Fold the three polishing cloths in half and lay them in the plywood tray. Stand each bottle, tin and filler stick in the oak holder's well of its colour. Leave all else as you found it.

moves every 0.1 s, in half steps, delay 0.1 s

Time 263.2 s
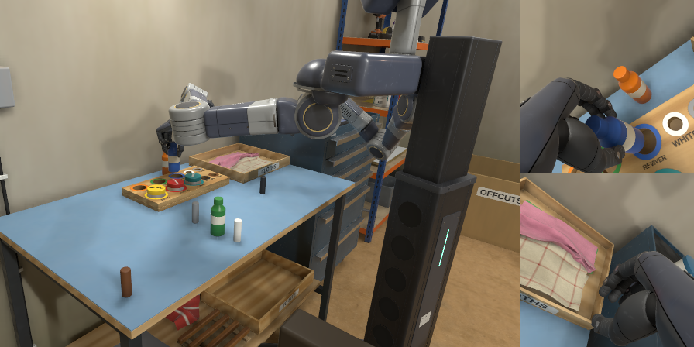C520 R534584620492599511424487564024t515527624i521566625m504566625r488567622l473569609e620583584 L430597562500600500581500441032t515478624i524431625m507431625r490457556l478459551e462549468

L507510505
L504506502
L503502501
hold
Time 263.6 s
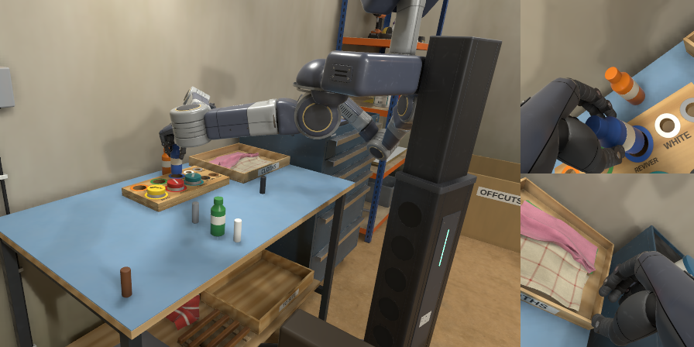C520 R534584620492599511424487564024t515527624i521566625m504566625r488567622l473569609e620583584 L431599564500600500581500441032t515478624i524431625m507431625r490457556l478459551e462550469

hold
L502498496
L502500496
L501504495
L501508495
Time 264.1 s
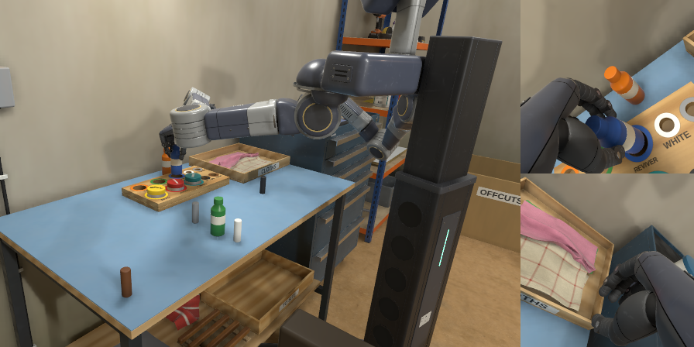C520 R534584620492599511424487564024t515527624i521566625m504566625r488567622l473569609e620583584 L431600563500600500581500441032t515478624i524431625m507431625r490457556l478459551e462551468

L501510497
L502512499
L502512499
L503512498
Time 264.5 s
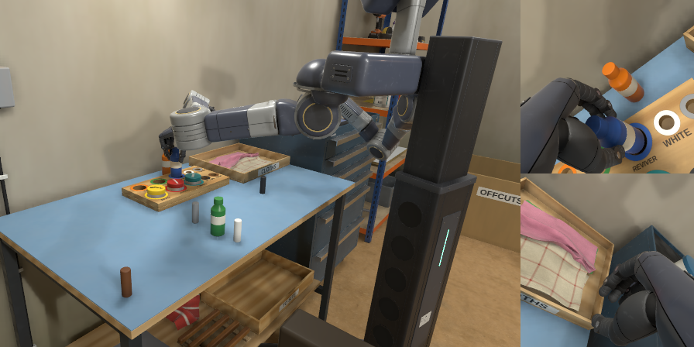C520 R534584620492599511424487564024t515527624i521566625m504566625r488567622l473569609e620583584 L431603563500600500581500441032t515478624i524431625m507431625r490457556l478459551e462553468

L503510498
L502510499e500498504
L502506499
L502502499
